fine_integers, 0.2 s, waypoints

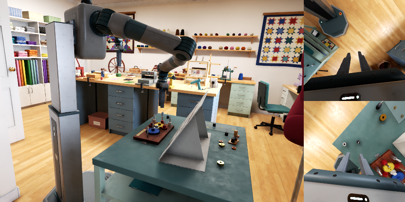R 456 -279 97, -1 0 -100, -45 -89 0, 38. L 440 280 339, 0 0 -100, 21 98 0, 31. Base. Camera -433 -1224 442, 63 74 -24, 77 -64 4
45636,-27904,9674,30533,-7276,-91,3781,43956,27957,33901,-3295,-31236,-53,3058,0,0,0

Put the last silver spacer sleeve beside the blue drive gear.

49348,-25474,8080,31075,-4653,33,3781,43999,27978,33875,-3292,-31233,-49,3058,4,2,2
